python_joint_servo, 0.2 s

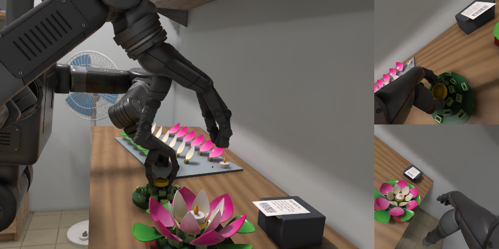R joints 129 99 -82 117 -87 94 -162, 329 -462 302, 0 0 -100, 100 0 0, 96, tips 15 -12 123, 21 106 124, 4 106 125, -13 107 122, -28 104 102. L joints 94 11 -101 119 51 -99 120, 391 -20 62, 0 0 -100, -98 -19 0, 39, tips 15 -19 124, 24 -74 125, 6 -73 125, -10 -40 65, -21 -39 59. Torso joints 244. Base. Camera 209 -942 425, 26 94 -21, 97 -25 6
right.servo_j([2.247, 1.734, -1.430, 2.048, -1.523, 1.647, -2.826])
right.gripper.move(0.096)
right.move_thumb(0.015, -0.012, 0.123)
right.move_index(0.021, 0.106, 0.124)
right.move_middle(0.004, 0.106, 0.125)
right.move_ring(-0.013, 0.107, 0.122)
right.move_little(-0.028, 0.104, 0.102)
left.servo_j([1.634, 0.192, -1.767, 2.070, 0.891, -1.731, 2.086])
left.gripper.move(0.039)
left.move_thumb(0.015, -0.019, 0.124)
left.move_index(0.024, -0.074, 0.125)
left.move_middle(0.006, -0.073, 0.125)
left.move_ring(-0.010, -0.040, 0.065)
left.move_little(-0.021, -0.039, 0.059)
torso.move(0.244)
base.move(0.000, 0.000, 0.000)

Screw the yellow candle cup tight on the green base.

left.servo_j([1.632, 0.192, -1.769, 2.071, 0.889, -1.730, 2.087])
left.gripper.move(0.024)
left.move_thumb(0.016, -0.035, 0.121)
left.move_index(0.023, -0.064, 0.124)
left.move_middle(0.006, -0.065, 0.123)
left.move_ring(-0.010, -0.040, 0.061)
left.move_little(-0.020, -0.039, 0.055)
